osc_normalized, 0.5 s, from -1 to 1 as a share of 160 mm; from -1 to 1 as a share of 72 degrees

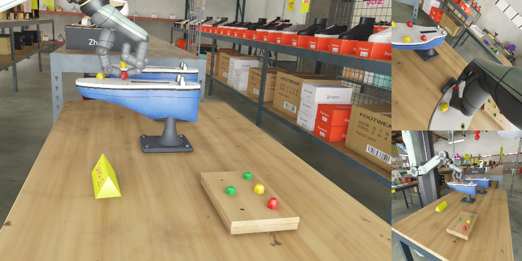R 147 420 162, 0 0 -100, 17 99 0, 3, tips 23 39 129, 24 69 131, 8 54 76, -14 52 68. Base. Camera 932 64 297, -77 56 -29, 57 82 6

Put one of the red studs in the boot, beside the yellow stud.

[0.000, -0.002, 0.006, -0.011, -0.004, 0.072, 0.87, 0.000, -0.051, 0.012, -0.009, 0.058, 0.017, 0.000, 0.000, 0.000, 0.000, 0.000, 0.000, 0.000, 0.000, 0.000]
